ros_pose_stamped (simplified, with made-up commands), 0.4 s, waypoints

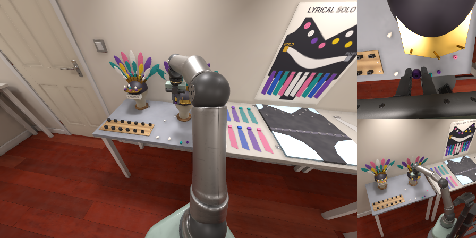R 570 -159 227, 0 1 -100, -59 -80 -1, 17. Base. Head -27 40. Camera 8 111 612, 68 -35 -64, -45 -89 0
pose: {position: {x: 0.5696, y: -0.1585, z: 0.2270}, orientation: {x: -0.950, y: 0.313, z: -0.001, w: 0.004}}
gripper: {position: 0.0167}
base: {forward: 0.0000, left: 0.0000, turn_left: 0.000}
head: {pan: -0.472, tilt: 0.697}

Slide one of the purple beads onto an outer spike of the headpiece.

pose: {position: {x: 0.6059, y: -0.1795, z: 0.2526}, orientation: {x: -0.950, y: 0.313, z: -0.001, w: 0.003}}
gripper: {position: 0.0000}
